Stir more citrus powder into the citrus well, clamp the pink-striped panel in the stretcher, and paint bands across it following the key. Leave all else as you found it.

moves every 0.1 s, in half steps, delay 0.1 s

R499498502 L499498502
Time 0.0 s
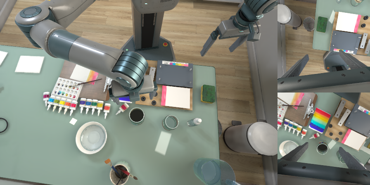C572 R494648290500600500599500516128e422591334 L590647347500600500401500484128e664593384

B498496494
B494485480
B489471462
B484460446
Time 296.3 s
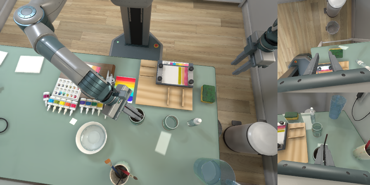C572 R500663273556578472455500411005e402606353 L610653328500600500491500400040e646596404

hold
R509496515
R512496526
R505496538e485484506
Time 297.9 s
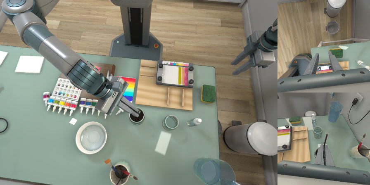C572 R496645276556578471454500411005e396594357 L610653328500600500491500400040e646596404

R363474569500518500500e366468566
R342504575498520499500e349482580
R333516577498520499500e348490590
R331522579500520497500
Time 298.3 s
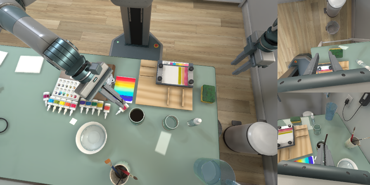C572 R480639284553577466447499415005e380590364 L610653328500600500491500400040e646596404

R330524580501520498500
R329524579501522498500
R329524579501522498500
R329524579500522497500e382524628
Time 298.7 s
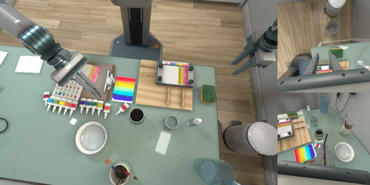C572 R451643296550576459437499422005e352591384 L610653328500600500491500400040e646596404

R329522579498522499500
R329522579498522499500
R330524578498520499500
R340528575498520496500
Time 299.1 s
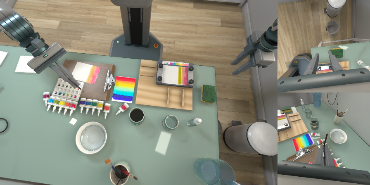C572 R425647308545575452428499430005e336596406 L610653328500600500491500400040e646596404

R353536568498516496500e435544633
R378548557500514497500
R405558546
R432564532
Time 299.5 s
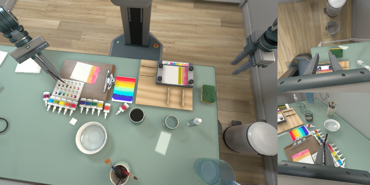C572 R403652317543574448423500437005e327603424 L610652328500600500491500400040e646596404

R453562523
R472544516
R485524509
hold
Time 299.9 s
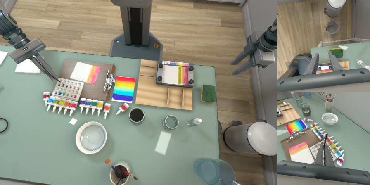C572 R396661320542574448422500438005e325606429 L610653328500600500491500400040e646596404

hold
hold
hold
hold
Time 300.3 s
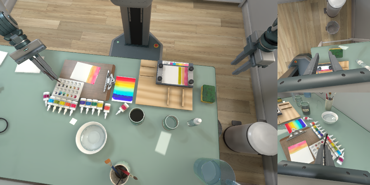C572 R396662321542574448422500438005e325606429 L610653328500600500491500400040e646596404

hold
R502500501
hold
hold
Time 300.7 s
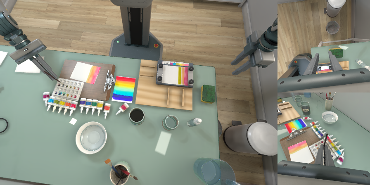C572 R396662321542574448422500438005e325606429 L610653328500600500491500400040e646596404

hold
hold
R500508503497500500500
R499518504496500499500
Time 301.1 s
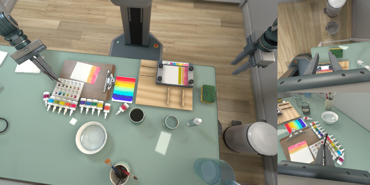C572 R396662321542574448422500438005e325607429 L610653328500600500491500400040e646596404

R499526504
R499526504497500497500
R497522503
R499518502
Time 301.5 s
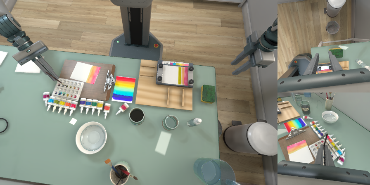C572 R396666321542573447422500438005e324608430 L610653328500600500491500400040e646596404

hold
hold
hold
R500478503
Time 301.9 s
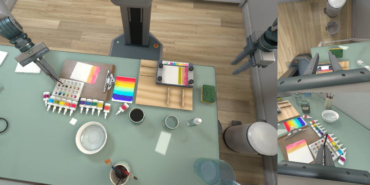C572 R396668321543573446422500438005e324609430 L610653328500600500491500400040e646596404

R502452501
R509410502e504470495
R526384503500496500500e508460484
R570394503502490501500e515452460
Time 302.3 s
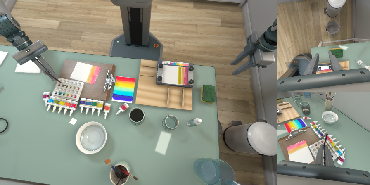C572 R396663321542573446422500438005e324608430 L610653328500600500491500400040e646596404

R617424503502482501500e528456425
R656460502503476503500e537456401
R676482503502474501500e548464384
R682492505502472501500e556466378
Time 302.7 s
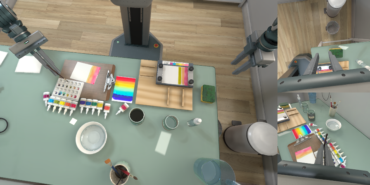C572 R409649321545574450426500433005e327601423 L610653328500600500491500400040e646596404

R684494506502472501500e569464373
R683496508500472500500e576468373
R684496506500472500500e587468372
R684496506501472498500e593476374
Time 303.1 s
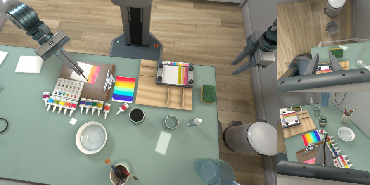C572 R440649321552575459438500422005e340594399 L610653328500600500491500400040e646596404

R684496509501472498500e602480376
R683496508500472497500e611482381
R681496509500472497500
R680496508498472496500
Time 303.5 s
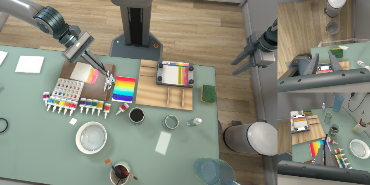C572 R464648322557575466448501414005e352591385 L610653328500600500491500400040e646596404

R680496508498472496500
R680496508498472496500e634500406
R680496508498472496500
R680496508498472496500
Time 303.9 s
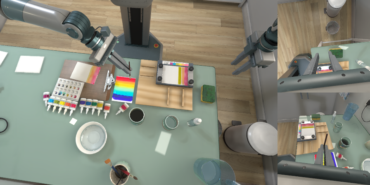C572 R495648323563574476463501407005e376590366 L610653328500600500491500400040e646596404

R679496510497472495500
R677496508497474495500
R674498509497474495500e649532444
R661506506498476493500e641534455
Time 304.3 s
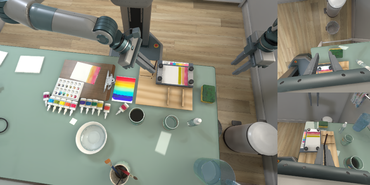C572 R522648324567573485477501403005e398593356 L610653328500600500491500400040e646596404

R642520503497480495500e627540465
R615538499
R588556494498492496500
R563562492
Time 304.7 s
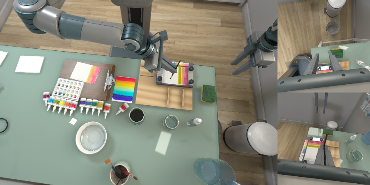C572 R544651324569571491487500401005e416598352 L610653328500600500491500400040e646596404

R546558491
R529540496
hold
hold
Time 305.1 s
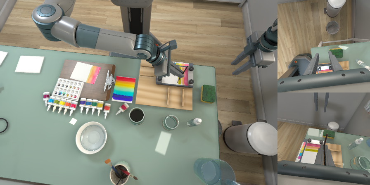C572 R551659323570571492489500401005e421604350 L610653328500600500491500400040e646596404

hold
hold
hold
hold
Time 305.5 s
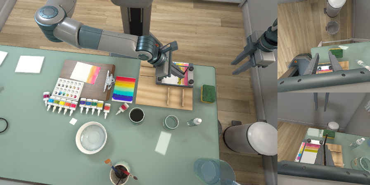C572 R552661323570571492488500401005e422604350 L610653328500600500491500400040e646596404

hold
R496498502
hold
hold
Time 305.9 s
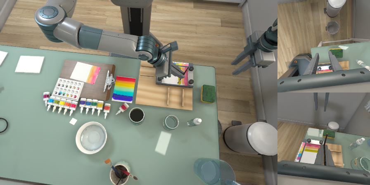C572 R552661323570571492488500401005e422605350 L610653328500600500491500400040e646596404

R496504502
R497510503
R497514503
R497512503
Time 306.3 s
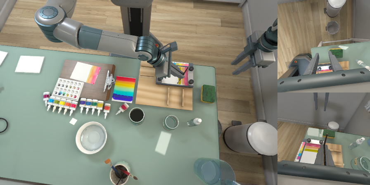C572 R551661323570571492488500401005e422605350 L610653328500600500491500400040e646596404

R497508503
R499506504
R500506516
R503506531
